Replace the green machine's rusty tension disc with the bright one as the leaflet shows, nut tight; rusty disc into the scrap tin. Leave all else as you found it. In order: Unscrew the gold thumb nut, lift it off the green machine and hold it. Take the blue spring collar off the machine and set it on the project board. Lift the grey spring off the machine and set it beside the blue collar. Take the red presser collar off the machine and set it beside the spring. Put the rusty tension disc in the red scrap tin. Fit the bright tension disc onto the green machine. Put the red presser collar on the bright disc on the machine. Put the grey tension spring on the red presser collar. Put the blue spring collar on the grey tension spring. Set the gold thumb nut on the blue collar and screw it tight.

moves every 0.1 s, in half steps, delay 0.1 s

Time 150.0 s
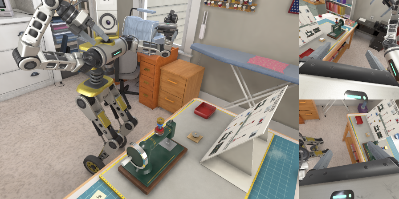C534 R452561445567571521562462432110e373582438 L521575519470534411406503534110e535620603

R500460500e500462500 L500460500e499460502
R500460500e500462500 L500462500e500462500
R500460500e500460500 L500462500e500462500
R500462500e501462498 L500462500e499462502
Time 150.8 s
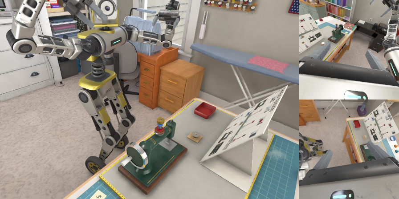C534 R452543445567571521562462432110e373564438 L521557519470535411406503534110e535602603

R500470500e501472496 L500470500e499470502
R500482500e501484492 L500482500e497480503
hold
hold
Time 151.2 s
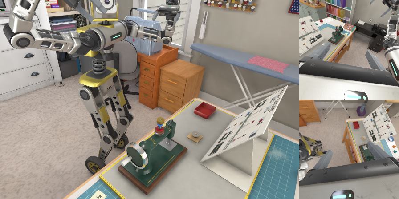C534 R452538445567571521562461432110e374558437 L521552519469535411406503534110e534596603

hold
hold
hold
B502500497
B508500488
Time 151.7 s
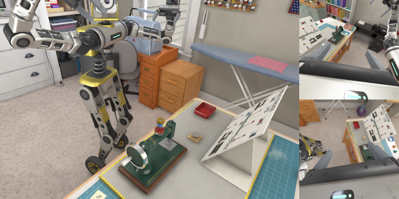C534 R452538445567571521562462432110e374558437 L521552519470535411406503534110e534596603

B517500475
B526499461
L501502496 B534498449
R499500497 B541498440
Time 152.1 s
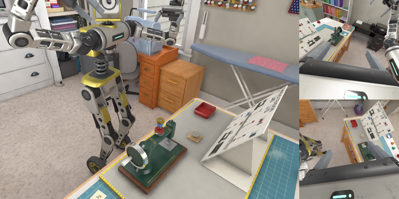C534 R450538441569571516557461427110e372558438 L524552510463534414408503540110e544596592

B545498433
B548497429
L501500498 B549496428
B547496429
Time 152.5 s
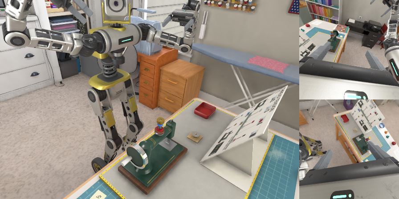C534 R445538429570571502541461417110e367558442 L532552482447534423418503558110e567596559

B544497433
B539498441
R499500502 B533499451
B526499462
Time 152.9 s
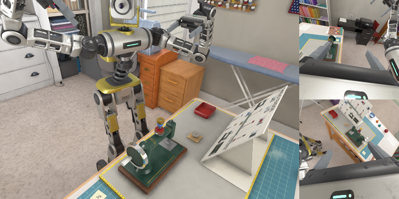C534 R437538418569571488523462411110e364558447 L532552451432535435432503573110e583596520

R499500502 B517499474
B507500488
R501498503 L501498504
hold
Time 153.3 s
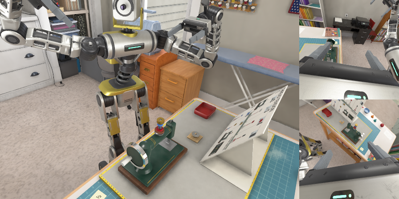C534 R433538414568571482516462409110e362558449 L531552439427535441439503579110e587596503

hold
R499502497
hold
hold
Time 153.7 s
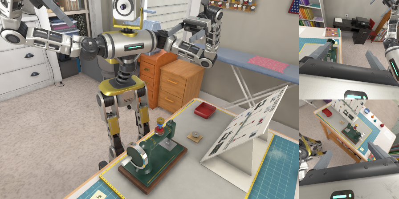C534 R433538414568571482516462409110e363558449 L531552440427535441438503579110e587596504

hold
hold
R506520496499502497500 L504514495505492498500
R511538493497504497496 L508528490511482498500
R513542492497506497500 L508530488514480496500
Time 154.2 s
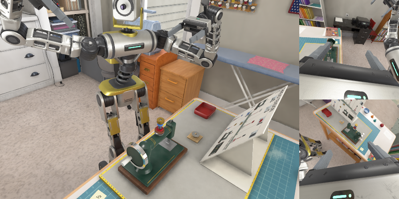C534 R433540414568571481515461409110e362561448 L532553440429536440436503577110e587596504

R513538494499506497500e507554460 L510526489512482496500
R512534496499504497500e506546470 L510526491510484497500
R513534494497504497500e498532495 L507526492510484497500
R513534494e483520526 L507526492511484498500
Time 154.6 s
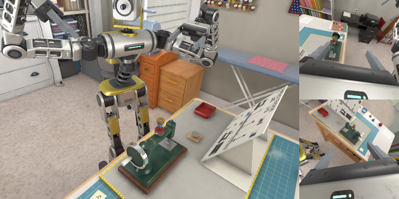C534 R436548412569568477510459409106e363572440 L534559437439543434426498567110e589595507

R515544494497506497497e472508558 L510532489514480496500
R526572486498512493500 L517552482522466493500
R541594478501524492497 L522570478531454489500
R557594469509540492500 L527578477533450490500
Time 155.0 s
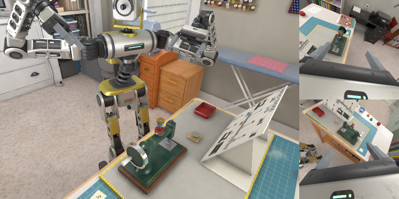C534 R441560410570566472504457410103e358575451 L536568434453554430415493552110e590594509

R565580463519550494491 L527576477533450490500
R563556464522552497500 L523568482529456491500
R557538471520548496500 L518556485524462491500
R549528474520544496492 L517550489522468493500
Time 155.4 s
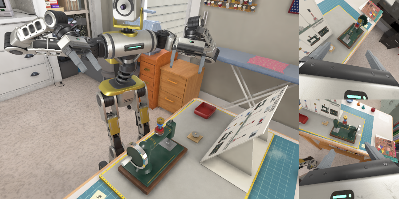C534 R454577403560567457472468410092e359571449 L541584429483573434402492516110e589590506

R539520478518538496500e592576356 L514540490518474496500
R533514477516536497500 L511534491516478497500
R531512483515532499500e588530416 L508530494514480496500
R534512486515532499493e571504442 L508530494512480496500
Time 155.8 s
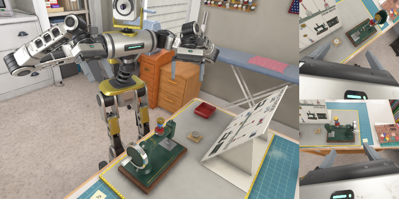C534 R463582398548572450445481419084e378584420 L544594427499582443400495494110e587588501

R545514479522544499500e588488441 L508528494512482496500e496480488
R560518472532558498494e602466442 L508526494512484496500e498468493
R567516470534564499500e596450455 L508516496507488498500e501482498
R566514474534564499492e589440469 Le503494499
